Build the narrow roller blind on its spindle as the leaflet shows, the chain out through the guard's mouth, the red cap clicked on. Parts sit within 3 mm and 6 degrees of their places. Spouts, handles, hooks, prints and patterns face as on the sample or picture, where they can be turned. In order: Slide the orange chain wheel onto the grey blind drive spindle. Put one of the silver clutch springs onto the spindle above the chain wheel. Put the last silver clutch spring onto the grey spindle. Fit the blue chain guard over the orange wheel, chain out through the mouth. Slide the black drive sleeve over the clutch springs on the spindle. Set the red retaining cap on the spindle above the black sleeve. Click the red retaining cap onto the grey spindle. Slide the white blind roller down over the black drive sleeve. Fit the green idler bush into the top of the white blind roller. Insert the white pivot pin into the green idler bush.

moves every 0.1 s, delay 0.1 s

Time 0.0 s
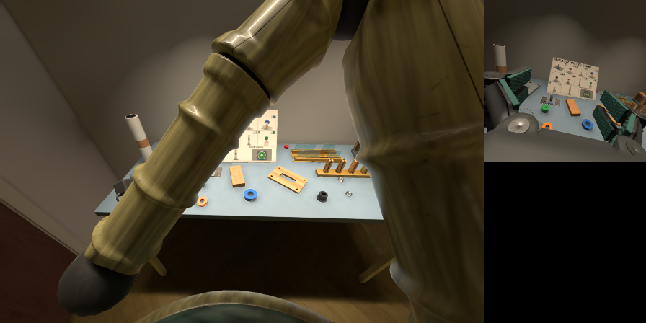C538 R458571329509507599599506491112e533485313 E511538

hold
B500500504
B500500516
B500500531
R498500500 B500500545
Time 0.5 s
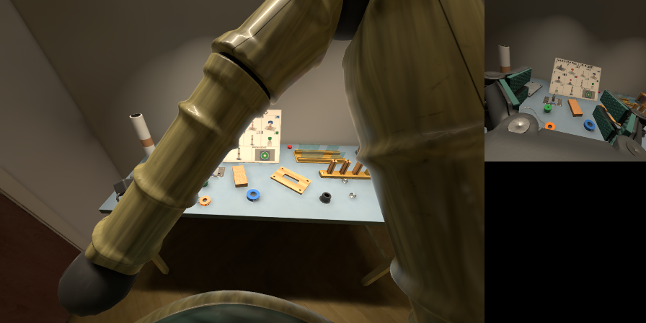C538 R458570329508507599599506491112e534485312 E511538

B500500557
R499500499 B500500565
R499500499 B500500569
B500500570
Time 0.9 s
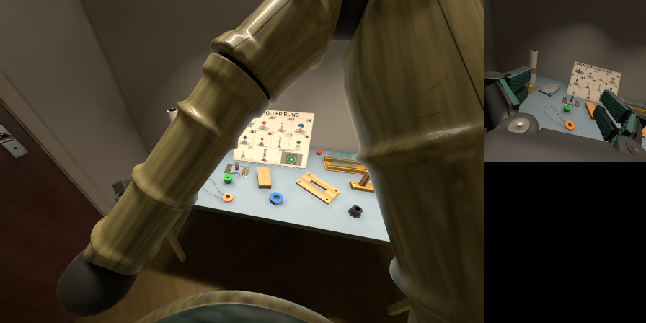C538 R458571328508507599599506491112e535485312 E511538

B500500567
B500500559
B500500548
R501500500 B500500535
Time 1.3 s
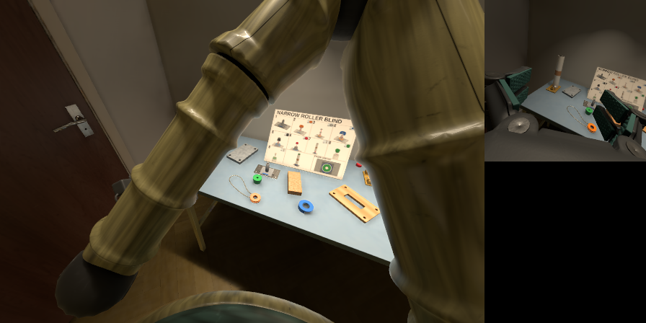C538 R458571328509507599599506491112e533485312 E511538

B500500521
hold
R502500500
hold
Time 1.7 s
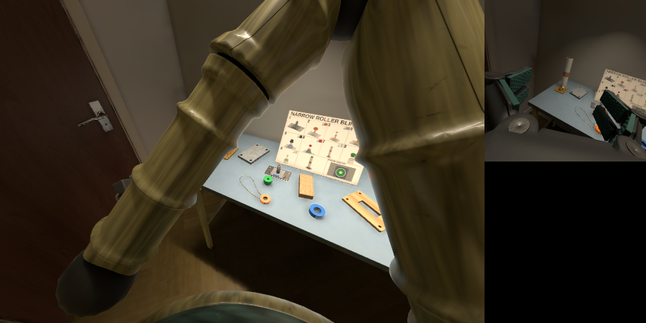C538 R458571328509507599599506491112e532485313 E511538

hold
hold
E499500
E486498
E460493
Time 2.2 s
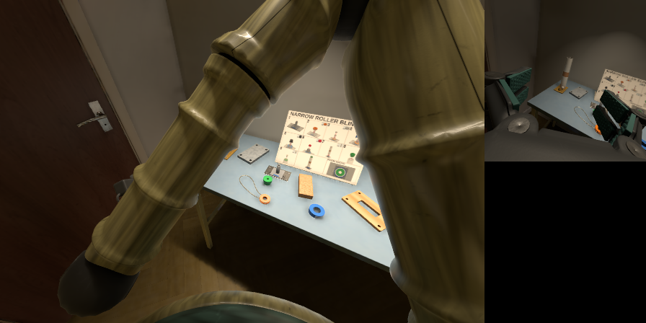C538 R458571328508507599599506491112e533485313 E511538

E433488
E419486
E429488
E455492
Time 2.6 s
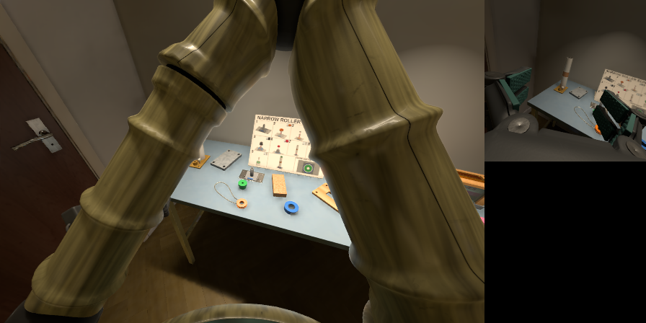C536 R437571315485507599599506514112e513486317 E498536

hold
hold
hold
hold
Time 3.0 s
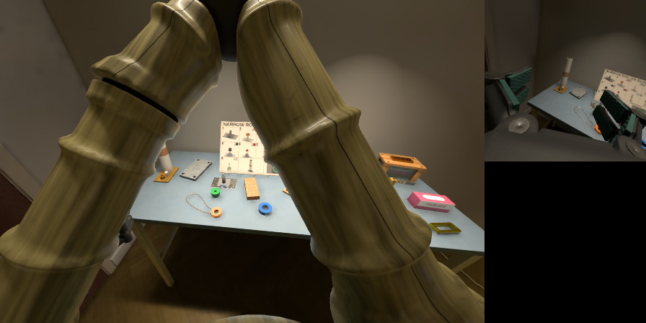C534 R424572304470507595595506529112e499487317 E489534

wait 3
R501500501500500499500
R501501504499501498500
R502501508498502496500
R504502512498503493500
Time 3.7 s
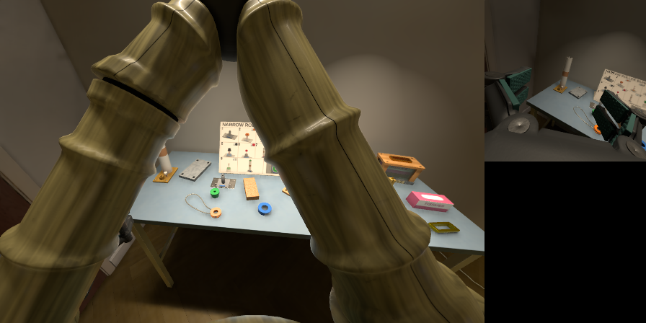C534 R424572305471508595596505529112e500487318 E489534

R505503516497503491500e512503513
R506504519496504489500e516505517
R508505522494504487500e519505518
R510507524493504486500e522506519
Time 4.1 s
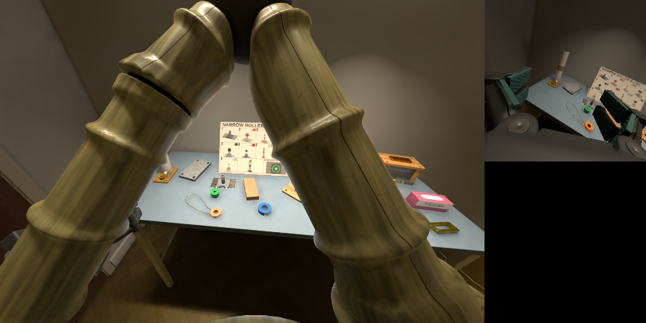C534 R426574311477516596597493524112e505488323 E489534

R512508526492504485500e524507520
R513510528490503483500e527508522
R514511530488502482500e529509523
R517514530487502482500e531511524
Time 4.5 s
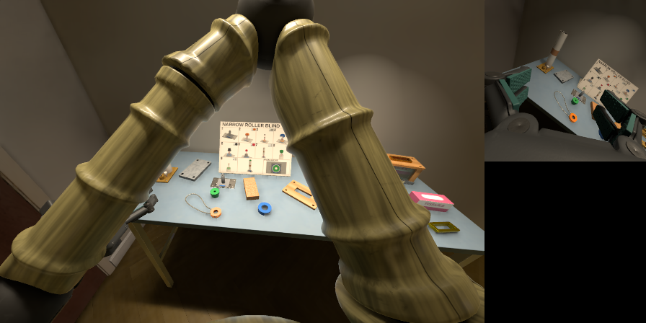C534 R431577323489532594594472521112e515491332 E489534

R518516530486501482500e533514524
R519517530484499482500
R521519530482497482500
R522520529481496484500
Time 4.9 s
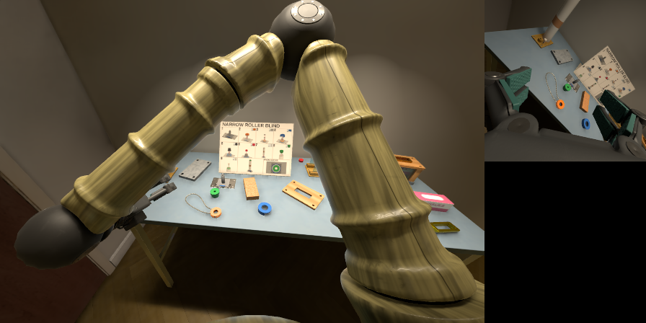C534 R439584336502553585583452528112e530496342 E489534

R522522527480495485500
R522523525479494487500
R522523523480493489500e538520517
R523523522480492491500e538520515
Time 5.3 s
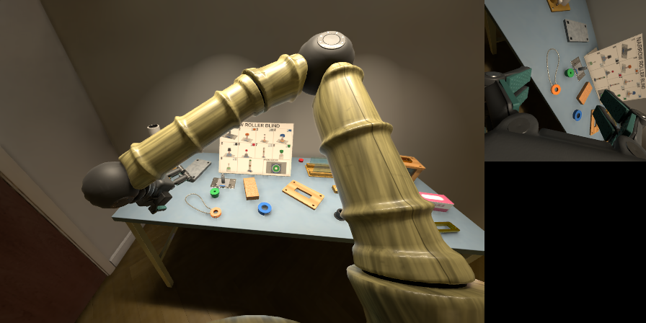C534 R449594348511575566568446550112e547506352 E489534

R522522520480491493500e538522514
R521522519480490495500e538523512
R520522517481490497500e536523510
R519521515483491499500e534522508
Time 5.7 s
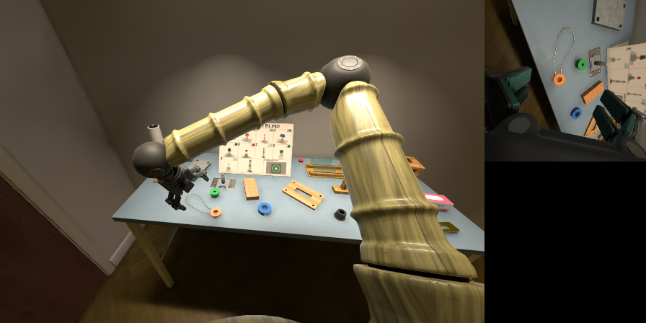C534 R458604357513590542553458573112e563516358 E489534

R518519513484491500500e532521506
R516517511486491501500e529520505
R515516511488492502500e527518503
R514515510489494503500e525517502
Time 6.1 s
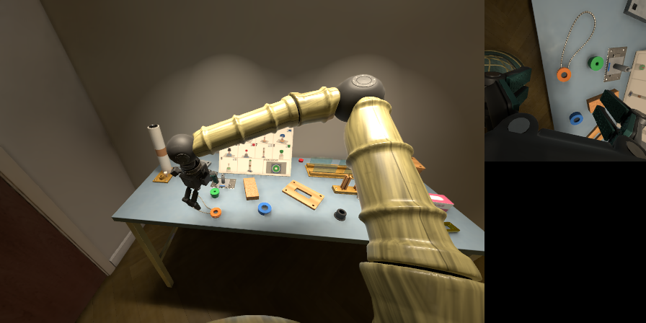C534 R466613364509598520541478588112e577525361 E489534

R512513508490494503500e522514501
R510510507492495503500e519512501
R508509506494496503500e516511500
R506507504496497503500e513507499
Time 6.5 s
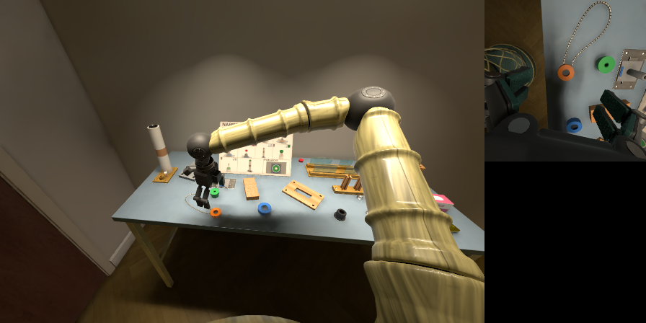C534 R472619367503600505533494594112e587532362 E489534

R504504502497498502500
R503502502498498501500
hold
hold
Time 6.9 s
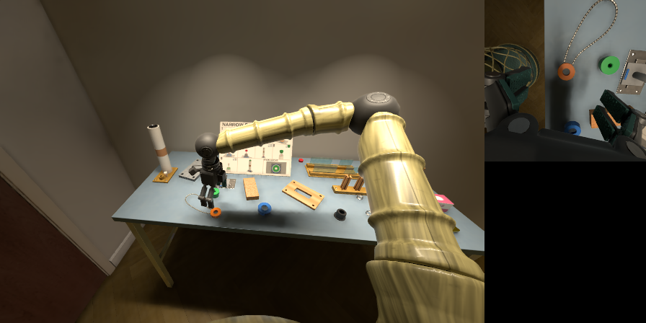C534 R474621369500600500530500595112e591534362 E489534

hold
hold
hold
R500504500500500500460
R499510500500500500460
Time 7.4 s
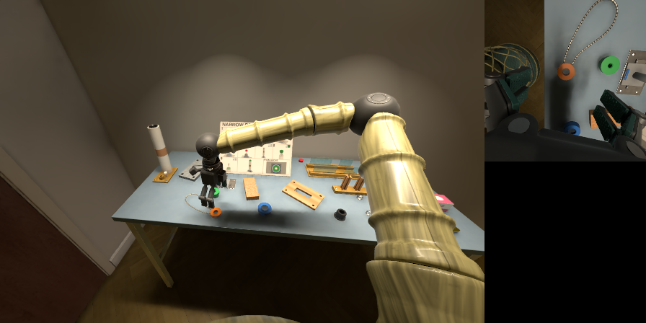C534 R474621369500600500530500596112e591535362 E489534

R498519499500501500460
R498525500
R498524500
R499520500
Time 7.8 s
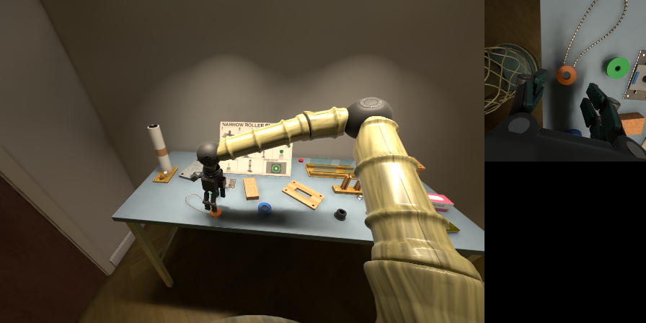C534 R474630369500600500530500595071e590538363 E489534

R499515499
R499508499
R499504500
hold
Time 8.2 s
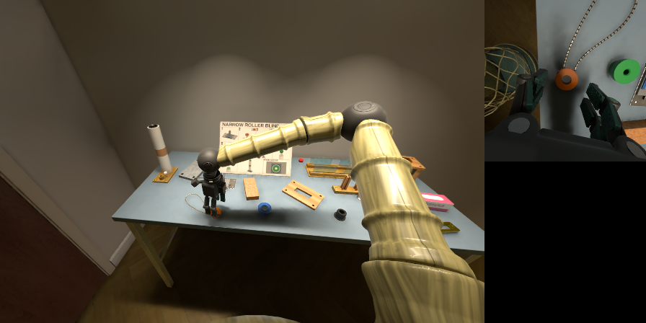C534 R473636369500600500530500595071e588541365 E489534

R500501500
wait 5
R499499499
hold
hold
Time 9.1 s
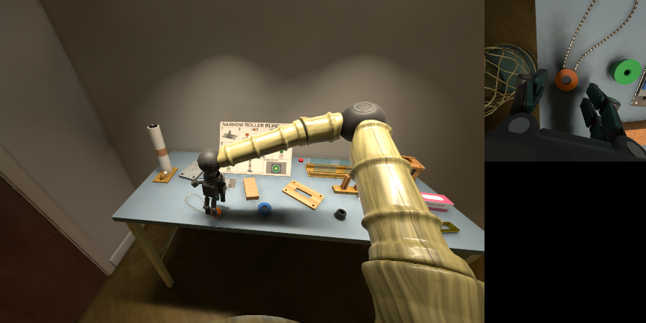C534 R473636369500600500530500595071e588541365 E489534

hold
R499501500
R498503500
R498505500500500499500
R498505501
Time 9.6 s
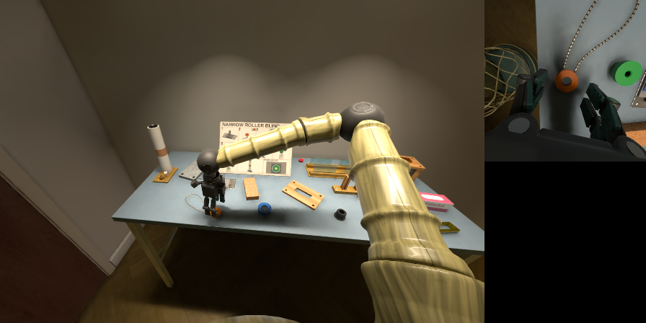C534 R473637369500600500530500595071e588541365 E489534

R498505501
R499505500
R499505500
R498505501
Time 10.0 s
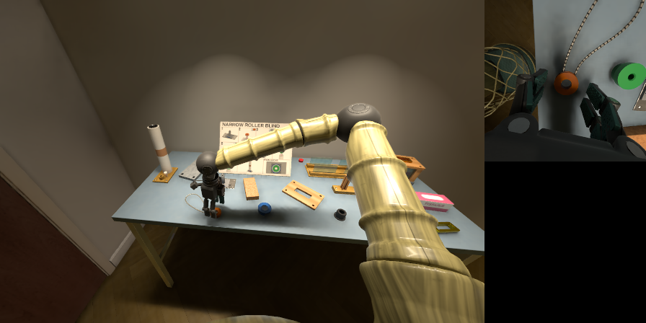C534 R472639369501600500530500595071e586542366 E489534

R498505501
R499505500500499500500
R499505500
R499505500
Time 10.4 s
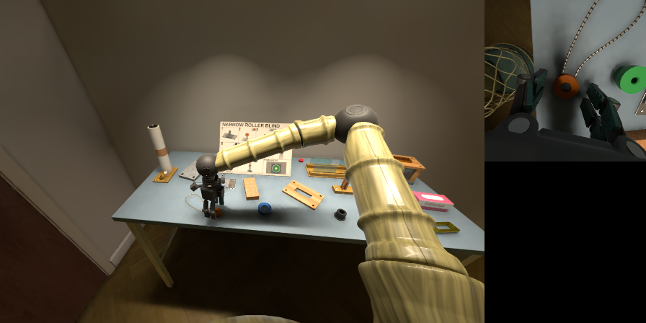C534 R471642369501600500530500596071e585543366 E489534

R499505500
R499505500
R500505499
R500505499
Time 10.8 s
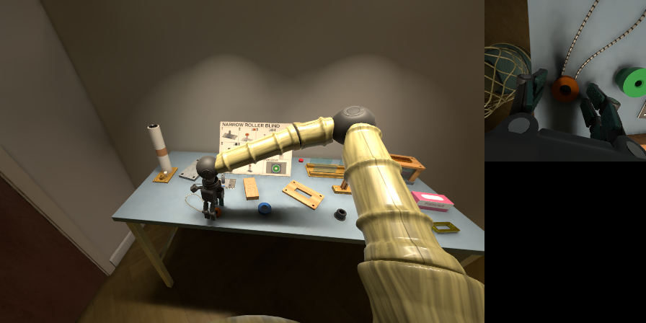C534 R471644370501600500530500596071e584545367 E489534

R500505500
R499505500
R499505500
R500505500e500505501
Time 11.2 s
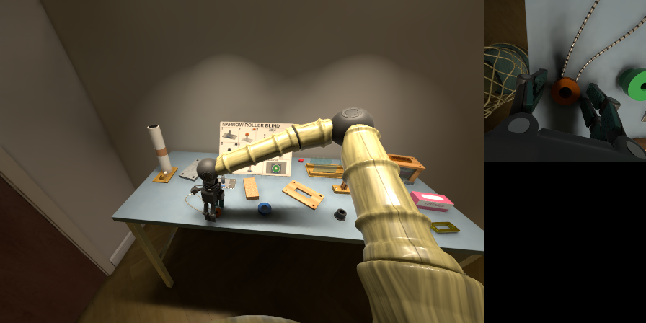C534 R471646370501600500529500596071e584546367 E489534

R500505500e501507502
R500505500e500504501
R500500500
hold
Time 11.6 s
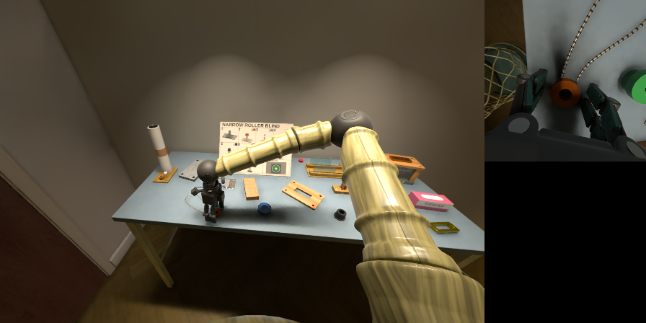C534 R471648370500600500529500596071e584547368 E489534

R499500500
hold
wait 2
R500497499
R500495499500500500469
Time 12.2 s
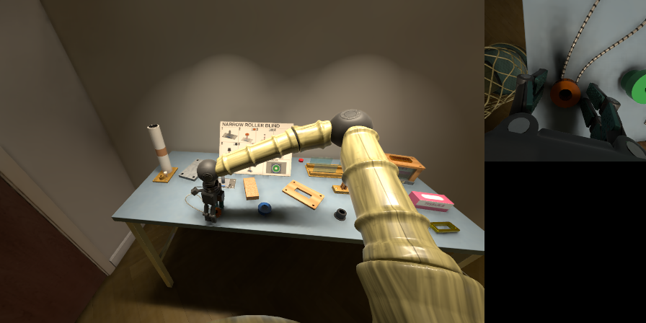C534 R471648370500600500529500596071e584547368 E489534

R500496500
hold
hold
hold
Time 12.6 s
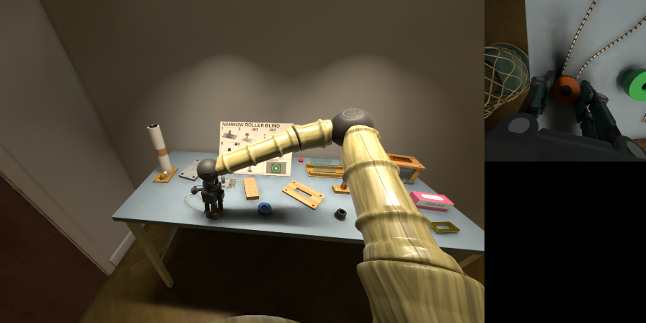C534 R471646370500600500529500596045e584546367 E489534

hold
R499495500500499500493
R499488500500496500500
R500478499500492500500
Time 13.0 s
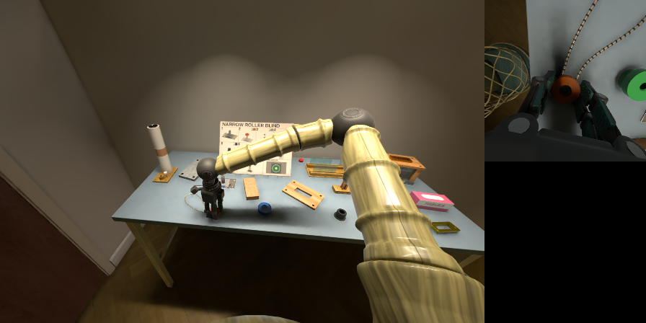C534 R471645370500600500528500596045e584546367 E489534

R500469499500489500504
R500459500500485500500
R500450500500482500500e508482492
R500447500500481499500e508482492
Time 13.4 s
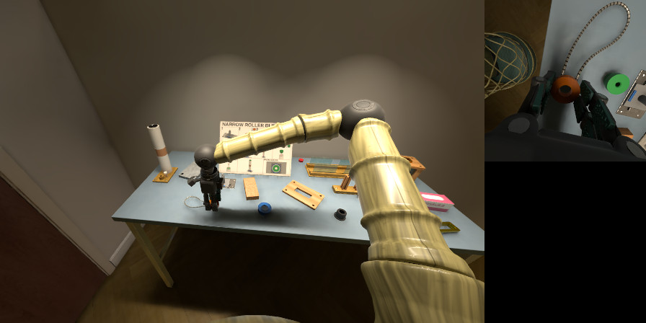C534 R471629370500600500509500600045e587540365 E489534

R500447501500480499500e506482492
R501449504500477499500
R504452509500473500500
R508465519500470500500
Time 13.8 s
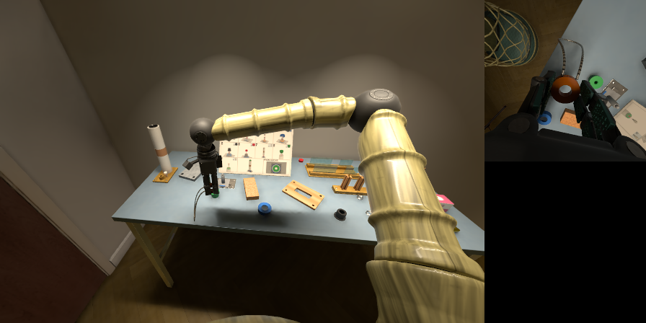C534 R472606371500600500475500597045e590532361 E489534

R513481529500470500500
R515495537500469499500
R516503540500468499500
R514508539500469500500
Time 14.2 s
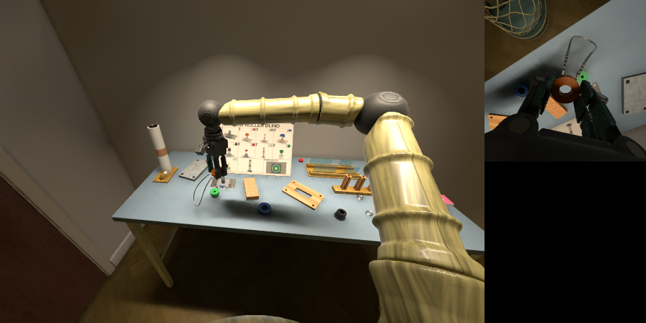C534 R477599384500600500433500574045e595534360 E489534

R510512538501470500500e503523507
R504517535501469500500e498522508
R499522531501468500500e494520508
R494525528501468500500
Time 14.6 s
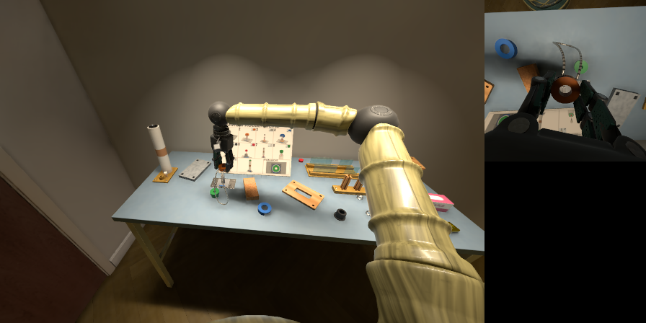C534 R481605400500600499407500536045e596543363 E489534

R491529529501468500500
R490530529501469500500
R491530527501470500500
R493526521501475500500
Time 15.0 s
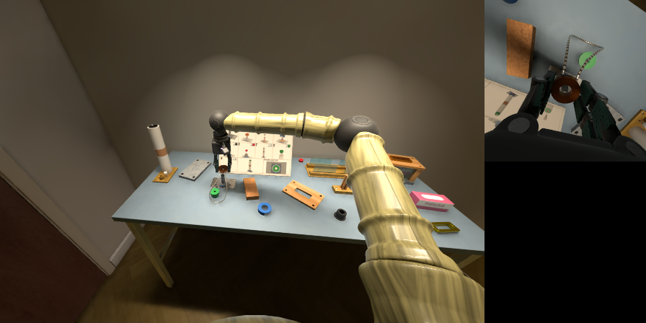C534 R477617413500600499401500488045e590552367 E489534

R494521515501482500500
R496516508501491500500
R498511503
R500506500
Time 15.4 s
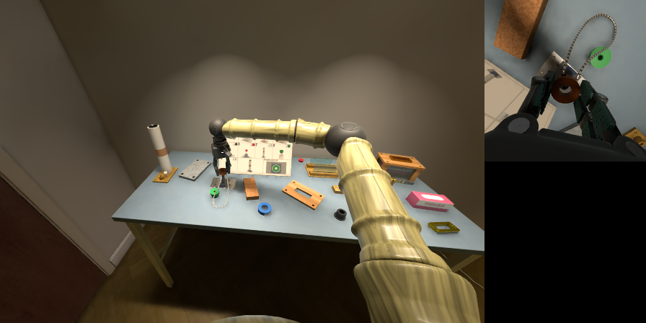C534 R475626419500600500406500466045e585558369 E489534

R500503499
hold
R499501500
hold
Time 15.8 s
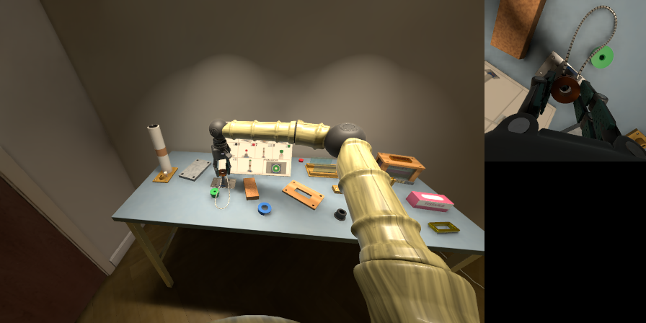C534 R475627419500600500406500467045e585558370 E489534

hold
hold
R501495498
R501490496500502500500
R501481492500504501500
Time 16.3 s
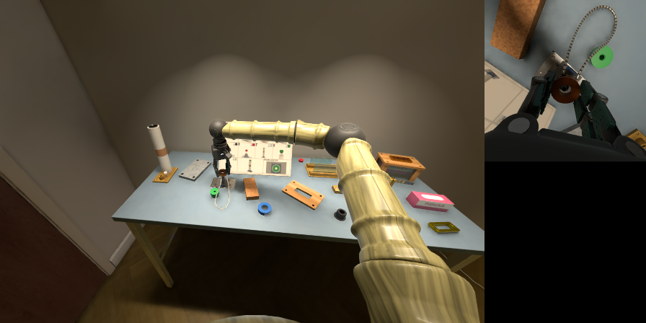C534 R475627419500600500406500467045e585558369 E489534

R501473488500506500500
R500468485500509500500e505486496
R499466484499511500500
R498469483499513500500
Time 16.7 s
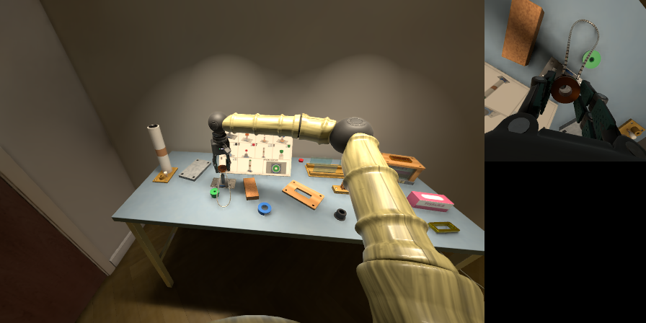C534 R476616414500600501403500476045e588553368 E489534

R497472484500515500500
R496478485500515500500
R496483488499513500500
R496493491499510500500
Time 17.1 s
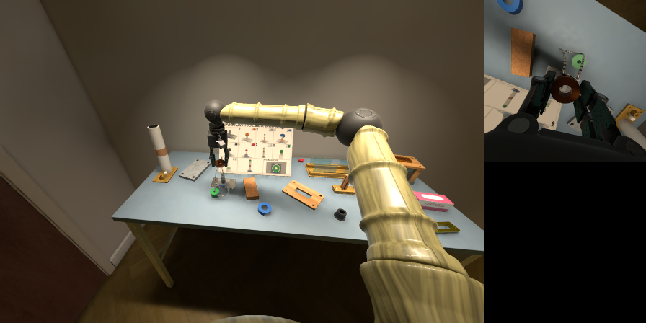C534 R475604407500600501400500497045e589545366 E489534

R495501494500506500500
R495506496500504500500
R496508498500503500500
R497510501500503500500
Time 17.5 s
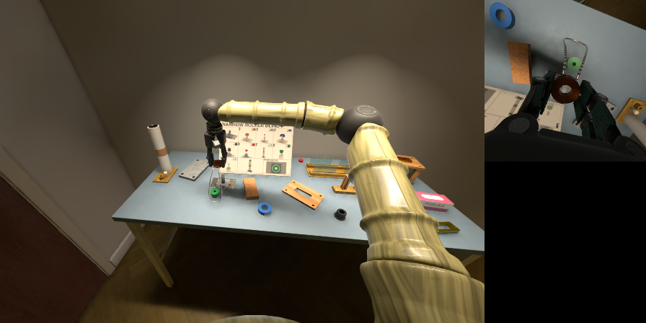C534 R473603404500600500400500509045e588544366 E489534

R498512504500502500500
R500515510
R501518514
R502520517
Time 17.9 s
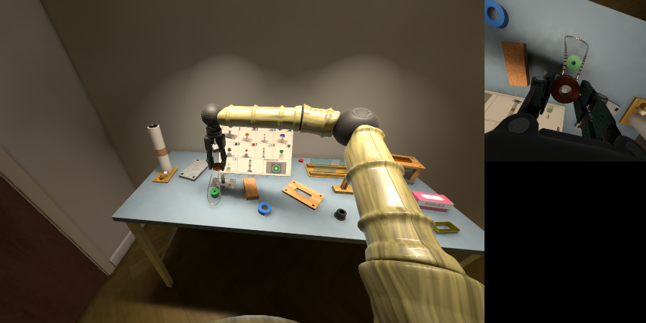C534 R473608406500600500401500512045e587546367 E489534

R503520518
R504521516
R503522515
R503521513
